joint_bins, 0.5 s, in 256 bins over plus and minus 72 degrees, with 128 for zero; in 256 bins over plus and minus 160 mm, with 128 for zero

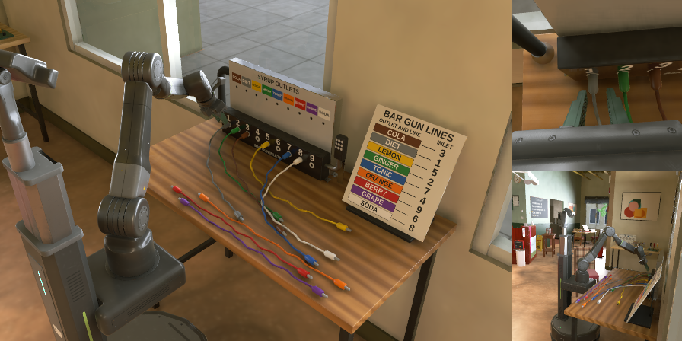R joints -33 43 73 -24 41 47, 687 261 92, 50 0 -86, 1 -100 0, 27. Torso joints 334. Base. Camera -513 -1095 1061, 59 58 -56, 70 -72 0

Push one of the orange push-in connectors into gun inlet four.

135 108 155 152 111 77 63 128 128 128 128
